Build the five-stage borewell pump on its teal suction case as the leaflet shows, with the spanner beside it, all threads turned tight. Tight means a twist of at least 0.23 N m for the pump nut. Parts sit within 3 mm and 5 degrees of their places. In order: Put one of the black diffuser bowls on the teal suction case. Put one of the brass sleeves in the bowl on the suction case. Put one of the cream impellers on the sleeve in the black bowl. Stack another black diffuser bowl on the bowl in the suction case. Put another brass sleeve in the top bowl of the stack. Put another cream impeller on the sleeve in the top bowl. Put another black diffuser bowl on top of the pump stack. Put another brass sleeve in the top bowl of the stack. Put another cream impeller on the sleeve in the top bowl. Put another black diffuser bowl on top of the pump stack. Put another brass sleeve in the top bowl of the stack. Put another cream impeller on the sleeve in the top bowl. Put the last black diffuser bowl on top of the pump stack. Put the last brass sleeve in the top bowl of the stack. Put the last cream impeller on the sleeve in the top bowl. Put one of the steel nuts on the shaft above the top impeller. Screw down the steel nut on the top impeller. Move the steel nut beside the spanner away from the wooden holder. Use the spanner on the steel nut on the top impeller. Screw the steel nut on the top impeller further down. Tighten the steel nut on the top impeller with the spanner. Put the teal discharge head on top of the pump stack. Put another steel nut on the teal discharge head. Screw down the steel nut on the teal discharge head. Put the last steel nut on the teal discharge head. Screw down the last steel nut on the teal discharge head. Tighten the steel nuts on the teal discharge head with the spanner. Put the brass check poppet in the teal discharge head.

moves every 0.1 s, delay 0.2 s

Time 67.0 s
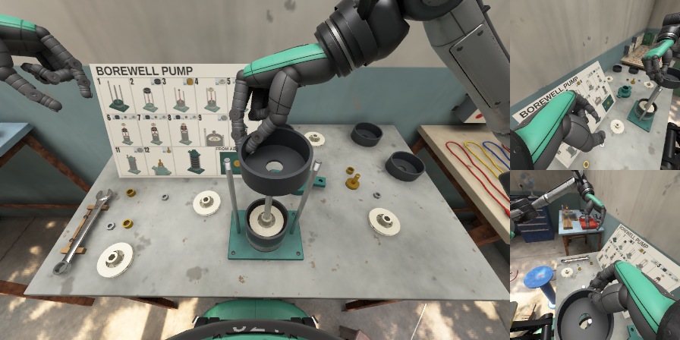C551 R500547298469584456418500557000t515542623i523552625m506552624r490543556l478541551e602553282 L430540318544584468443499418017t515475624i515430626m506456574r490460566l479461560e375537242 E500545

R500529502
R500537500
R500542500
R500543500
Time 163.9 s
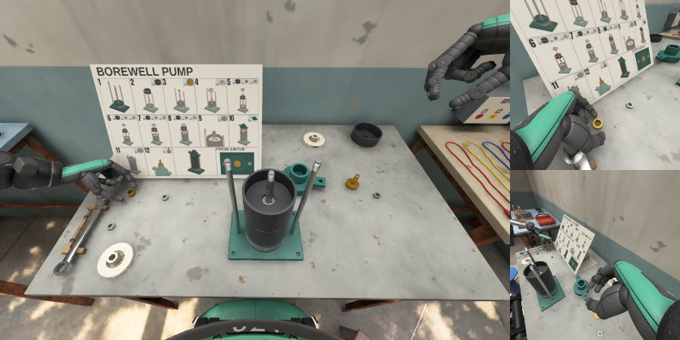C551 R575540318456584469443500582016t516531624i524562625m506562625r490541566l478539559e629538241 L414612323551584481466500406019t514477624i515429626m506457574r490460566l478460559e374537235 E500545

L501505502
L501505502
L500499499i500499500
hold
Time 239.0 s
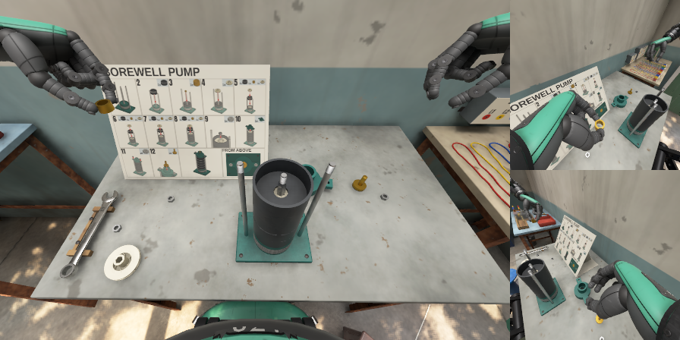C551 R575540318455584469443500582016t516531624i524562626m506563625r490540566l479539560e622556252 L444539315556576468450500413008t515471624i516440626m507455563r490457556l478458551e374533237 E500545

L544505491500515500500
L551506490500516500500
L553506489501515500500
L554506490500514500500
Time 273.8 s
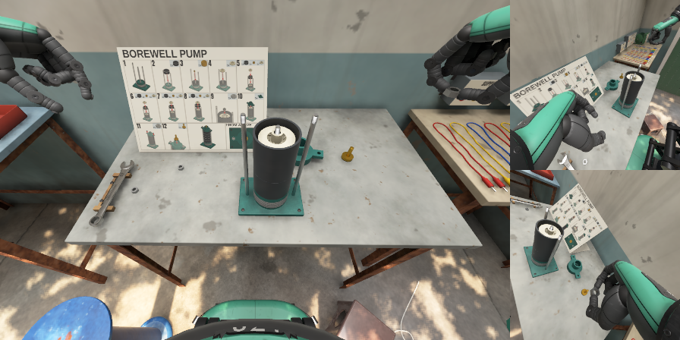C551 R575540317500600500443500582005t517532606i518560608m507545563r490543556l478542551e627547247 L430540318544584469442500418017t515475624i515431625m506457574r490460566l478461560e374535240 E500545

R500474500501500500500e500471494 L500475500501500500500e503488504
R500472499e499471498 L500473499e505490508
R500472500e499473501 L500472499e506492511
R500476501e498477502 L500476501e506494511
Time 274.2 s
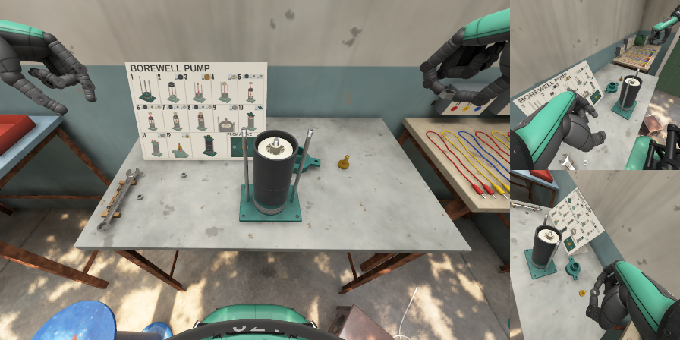C549 R575540320500600501443499582005t517532606i518560608m507545563r490543556l478542551e627548248 L430540320544584470442501418017t515475624i515431625m506457574r490460566l478461560e375541244 E500545

R500482502e499480500 L500482502499500500500e506495509
R499488502e499483497 L501488502e506495506
R500495501499500500500e500488495 Le505499504
Re500495497
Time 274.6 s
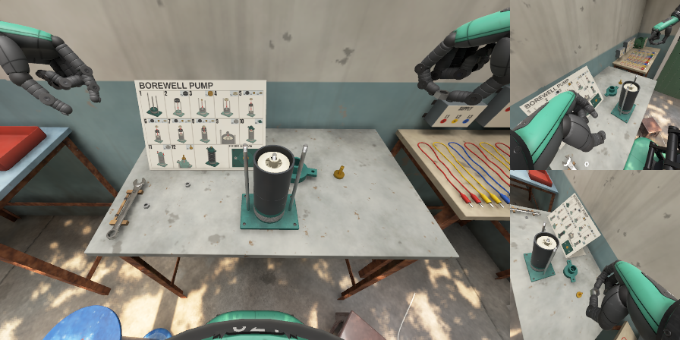C548 R575540323500600501443499582005t517532606i518560608m507545563r490543556l478542551e626547251 L430540323545584469443501418017t515475624i515431625m506457574r490460566l478461560e378547250 E500545

hold
hold
hold
R490500500
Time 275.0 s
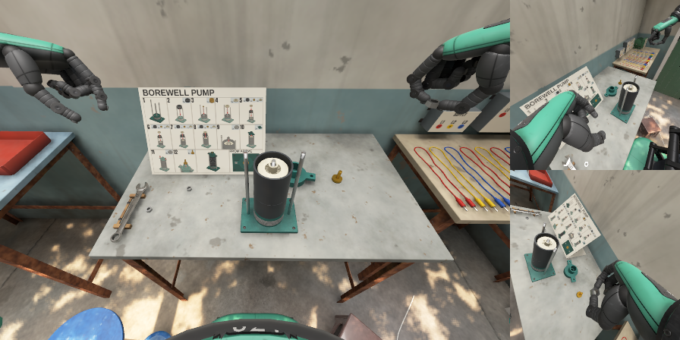C547 R575543324500600500443500582005t517532606i518560608m507545563r490543556l478542551e626547251 L430543324545584469443500418017t515475624i515431625m506457574r490460566l478461560e379550252 E500545

R479502500499499501500
R466505501498499503500
R457508502498498504500
R450512504499498503500
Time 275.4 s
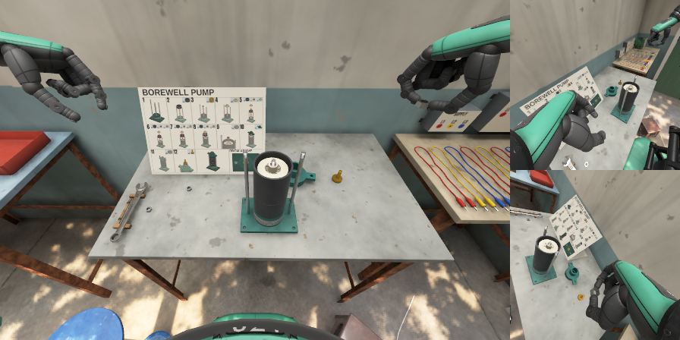C547 R570544324499600499442500582005t517532606i518560608m507545563r490543556l478542551e625548254 L430543324544584469443500418017t515475624i515431625m506457574r490460566l478461560e379550252 E500545

R448515505500498501500
R448519505501498500500
R450523506502498499500
R452526507502497498500
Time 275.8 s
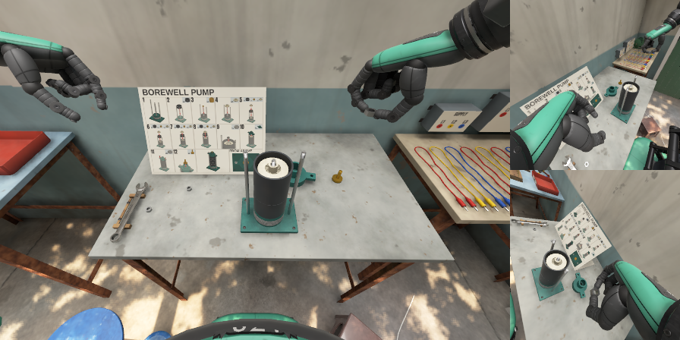C547 R549549325496600497440500580005t517532606i518560608m507545563r490543556l478542551e619553265 L430543324544584469443500418017t515475624i515431625m506457574r490460566l478461560e379550252 E500545

R453528508
R454530508501498499500
R456531508
R461530507501499500500
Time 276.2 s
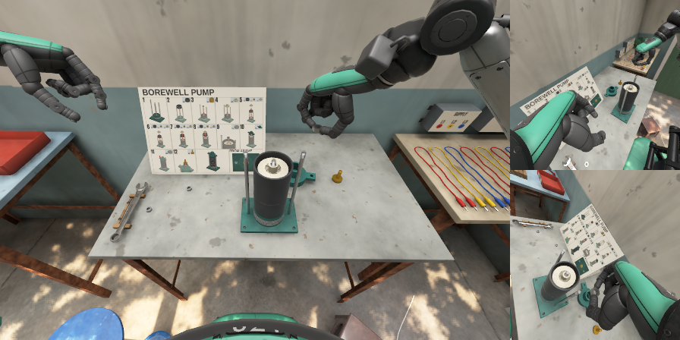C547 R527562329499600499437500578005t517532606i518560608m507545563r490543556l478542551e606560278 L430543324544584469443500418017t515475624i515431625m506457574r490460566l478461560e379550252 E500545

R467527506501499500500
R478521504501499500500
R488515503
R496509501
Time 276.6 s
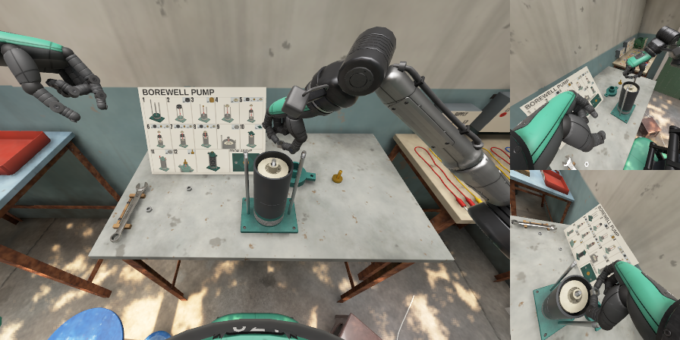C547 R515572331500600499436500577005t517532606i518560608m507545563r490543556l478542551e599564282 L430543324544584469443500418017t515475624i515431625m506457574r490460566l478461560e379550252 E500545

R499506500
R501503500
hold
R500500500
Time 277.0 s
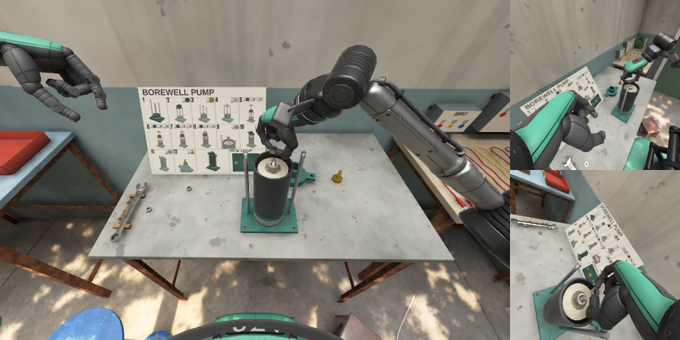C547 R512576332500600500436500577005t517532606i518560608m507545563r490543556l478542551e597566282 L430543324545584469443500418017t515475624i515431625m506457574r490460566l478461560e379550252 E500545

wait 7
R500499499
hold
hold
hold
R500500499
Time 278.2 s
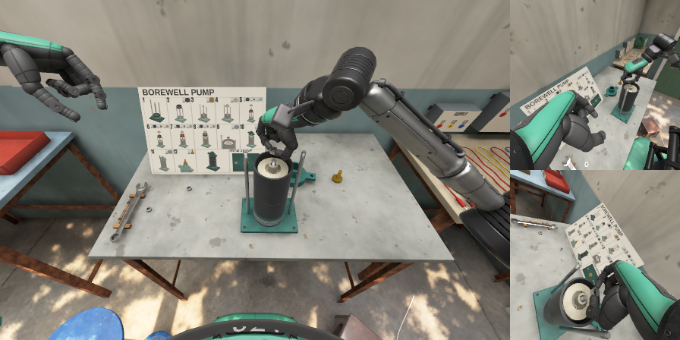C547 R513576331500600500436500577005t517532606i518560608m507545563r490543556l478542551e597566282 L430543324545584469443500418017t515475624i515431625m506457574r490460566l478461560e379550252 E500545

R501501497
R501501495
R501502494
R500502495
R500502495
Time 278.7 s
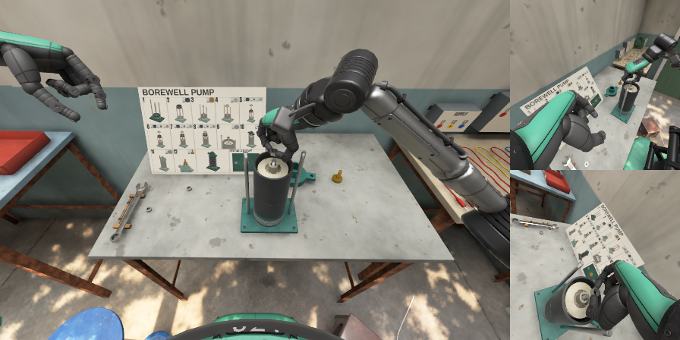C547 R513577330500600500436500577005t517532606i518560608m507545563r490543556l478542551e598567281 L430543324545584469443500418017t515475624i515431625m506457574r490460566l478461560e379550252 E500545

R500502495
R501503495
R501503497
R500502499
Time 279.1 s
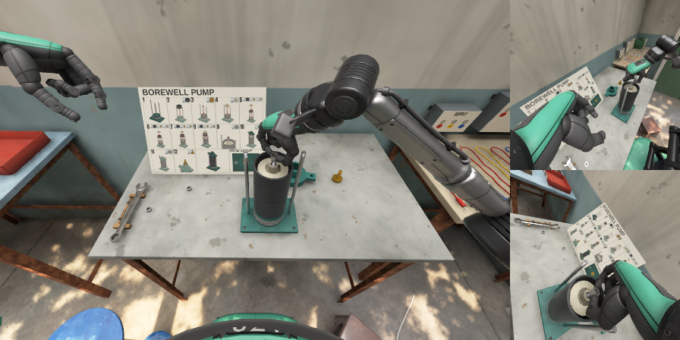C547 R513578328500600500436500577005t517532606i518560608m507545563r490543556l478542551e599567280 L430543324545584469443500418017t515475624i515431625m506457574r490460566l478461560e379550252 E500545

R500502500
R500503500
R500503500
R500503499
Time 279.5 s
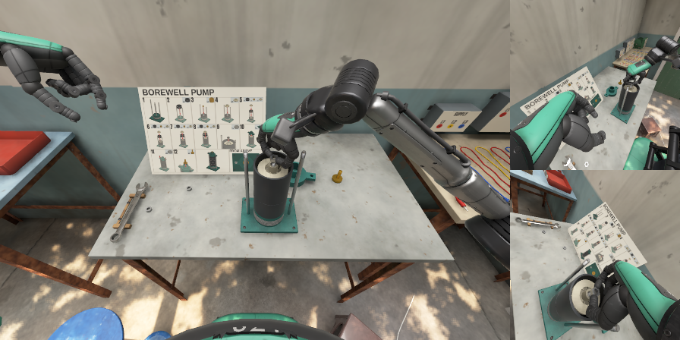C547 R513579328500600500436500577005t517532606i518560608m507545563r490543556l478542551e599568279 L430543324545584469443500418017t515475624i515431625m506457574r490460566l478461560e379550252 E500545

R500504499
R500499500
Rt500503499
hold
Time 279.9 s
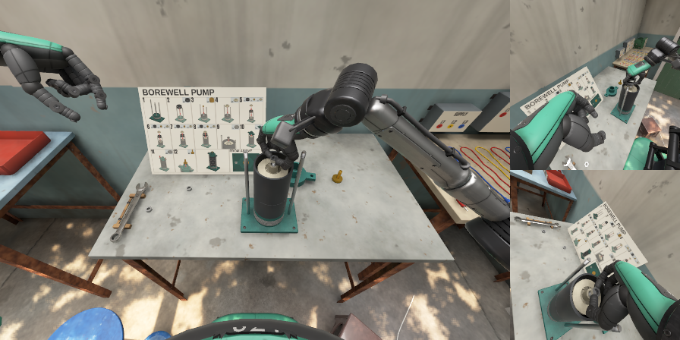C547 R513580328499600500436499577005t517533606i518560608m507545563r490543556l478542551e599568279 L430543324545584469443500418017t515475624i515431625m506457574r490460566l478461560e379550252 E500545

R501500499
hold
hold
hold
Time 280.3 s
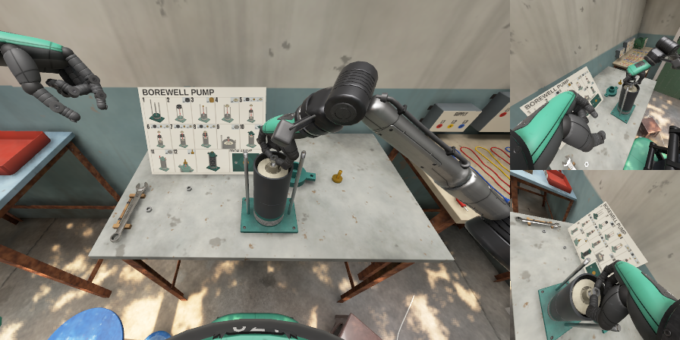C547 R513579328500600500436500577005t518532606i518560608m507545563r490543556l478542551e599568279 L430543324545584469443500418017t515475624i515431625m506457574r490460566l478461560e379550252 E500545

R499498500
R499497499
R499498499
R499501499
R499502500
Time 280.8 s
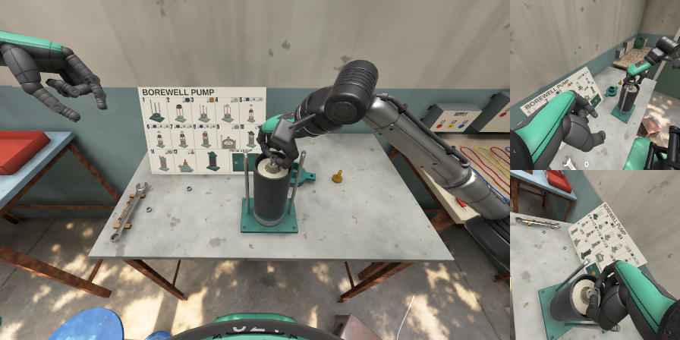C547 R513579327500600500436500577005t518532606i518560608m507545563r490543556l478542551e599568279 L430543324545584469443500418017t515475624i515431625m506457574r490460566l478461560e379550252 E500545

R500503500
R500503500
R500503500
R500504500
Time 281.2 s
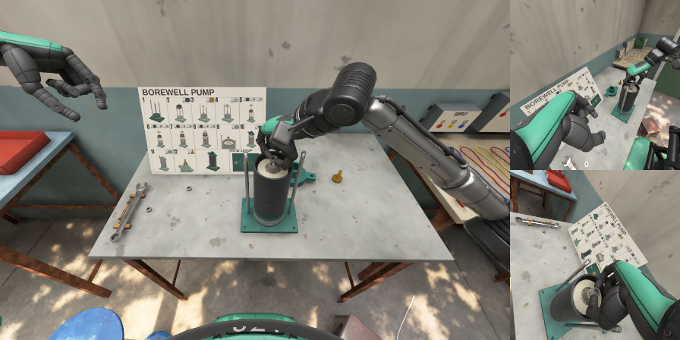C547 R512580327499600500436500577005t518532606i518560608m507545563r490543556l478542551e599568279 L430543324545584469443500418017t515475624i515431625m506457574r490460566l478461560e379550252 E500545

R500500500
Rt500505498i501492496
hold
hold
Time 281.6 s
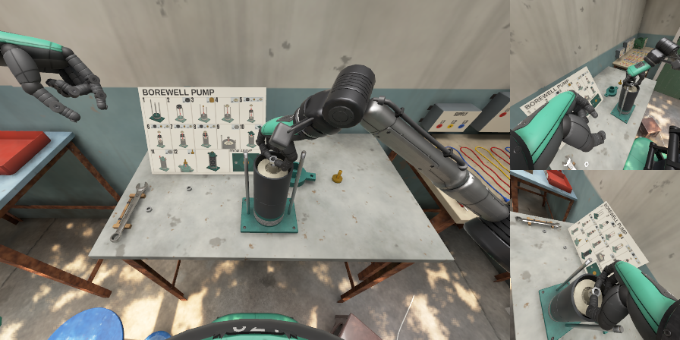C547 R512580327500600500436500577005t517532606i518559607m507545563r490543556l478542551e599568279 L430543324545584469443500418017t515475624i515431625m506457574r490460566l478461560e379550252 E500545

hold
hold
hold
hold
R500501500
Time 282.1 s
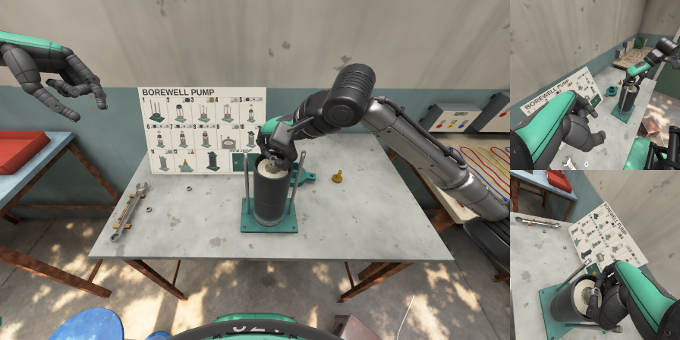C547 R512580327500600500436500577005t517532607i518559607m507545563r490543556l478542551e599568279 L430543324545584469443500418017t515475624i515431625m506457574r490460566l478461560e379550252 E500545

hold
R500502499
hold
R500502500
hold
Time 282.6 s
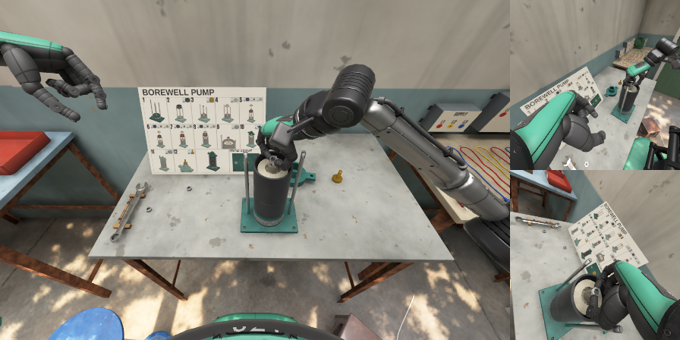C547 R512580327499600500436500577005t517532607i518559607m507545563r490543556l478542551e599568279 L430543324545584469443500418017t515475624i515431625m506457574r490460566l478461560e379550252 E500545

hold
R501499499
hold
hold
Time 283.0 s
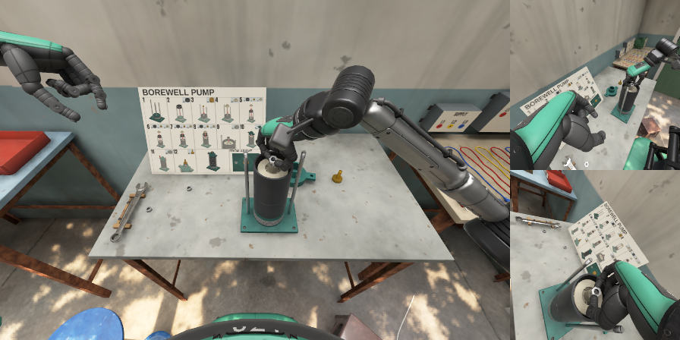C547 R512580327500600500436500577005t517532606i518559607m507545563r490543556l478542551e599569279 L430543324545584469443500418017t515475624i515431625m506457574r490460566l478461560e379550252 E500545

R499499500
Rt501505498i501493497
R499500499
R500501499
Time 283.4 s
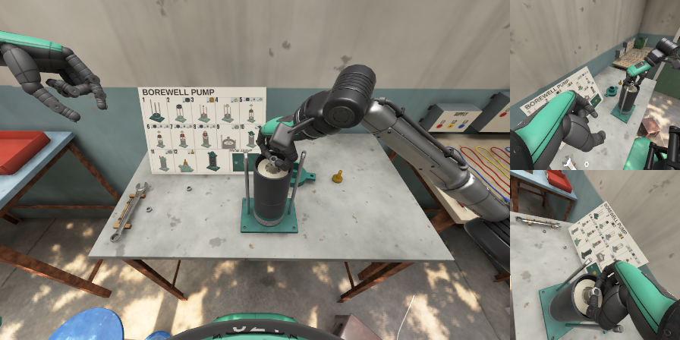C547 R512580327500600500436500577005t517532607i518559607m507545563r490543556l478542551e599568279 L430543324545584469443500418017t515475624i515431625m506457574r490460566l478461560e379550252 E500545

R500502499
hold
R500501501
hold
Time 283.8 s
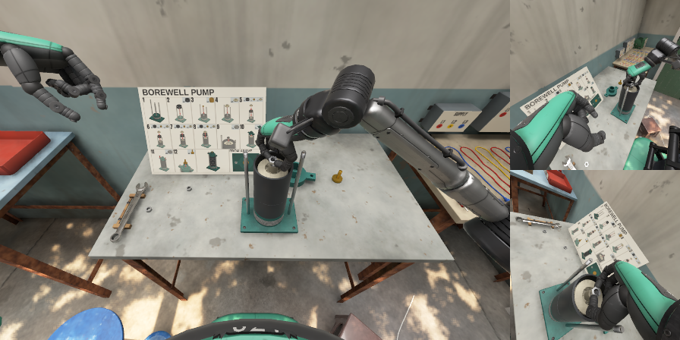C547 R512580327500600500436500577005t518532607i518559607m507545563r490543556l478542551e599568279 L430543324545584469443500418017t515475624i515431625m506457574r490460566l478461560e379550252 E500545

R500500501
R500499502
hold
R502498502
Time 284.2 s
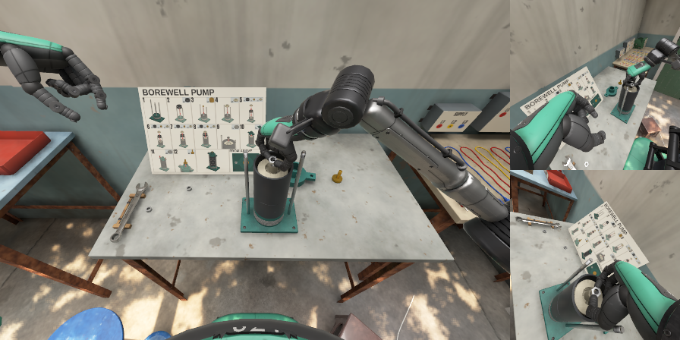C547 R512580327500600500436500577005t518532607i518559607m507545563r490543556l478542551e599569279 L430543324545584469443500418017t515475624i515431625m506457574r490460566l478461560e379550252 E500545

R502499500
R501500500
R500501499
R500502499
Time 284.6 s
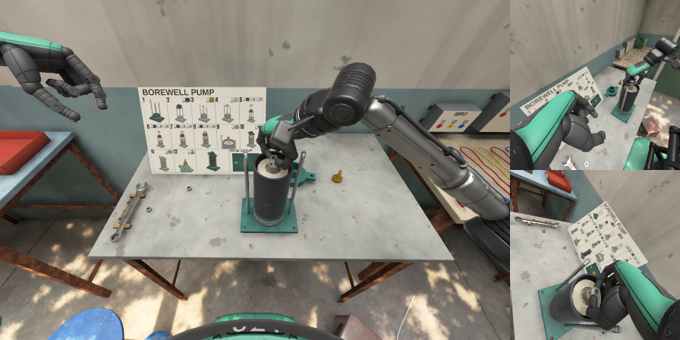C547 R513580328500600500436500577005t518532607i518559607m507545563r490543556l478542551e599568279 L430543324545584469443500418017t515475624i515431625m506457574r490460566l478461560e379550252 E500545

R500502500
R499502500
R500501499
R501501499
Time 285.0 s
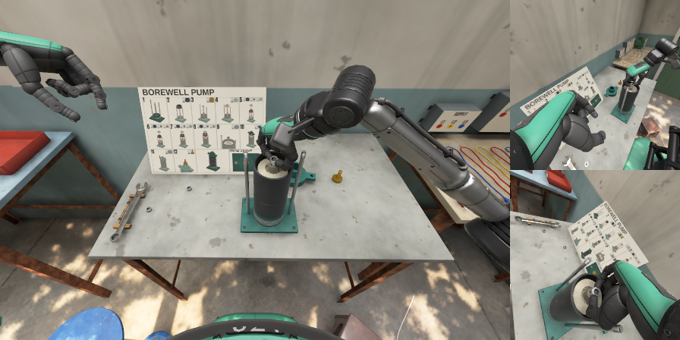C547 R513580328500600500436500577005t518532607i518559607m507545563r490543556l478542551e599568279 L430543324545584469443500418017t515475624i515431625m506457574r490460566l478461560e379550252 E500545

R501502499
hold
R500502499
hold
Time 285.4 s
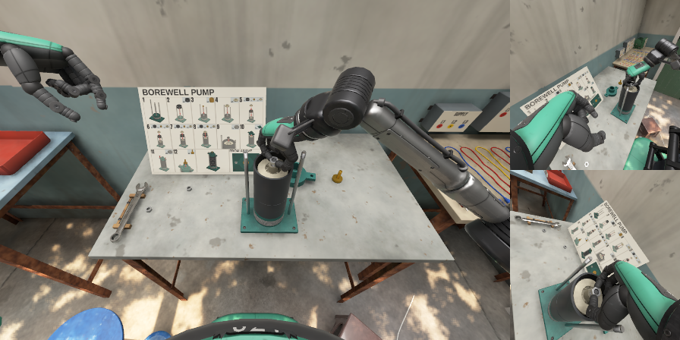C547 R513581328500600500436500577005t517532607i518559607m507545563r490543556l478542551e599569278 L430543324545584469443500418017t515475624i515431625m506457574r490460566l478461560e379550252 E500545

R500502500
R500501500
R500501500500500500500
hold
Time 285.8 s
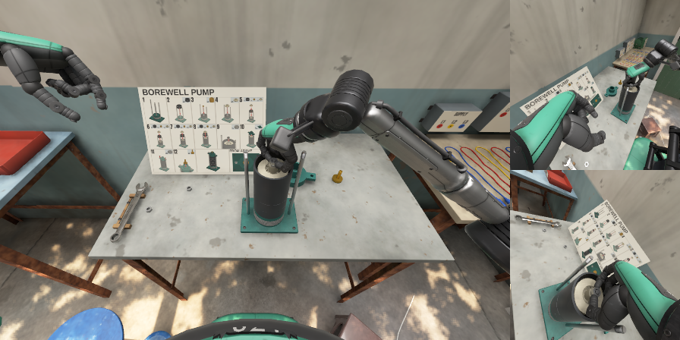C547 R513582328500600500436500577005t517532607i518559607m507545563r490543556l478542551e599569278 L430543324545584469443500418017t515475624i515431625m506457574r490460566l478461560e379550252 E500545

R500502500
R500502500499500500500
R500503499
Rt501505497i501494498
R500502500
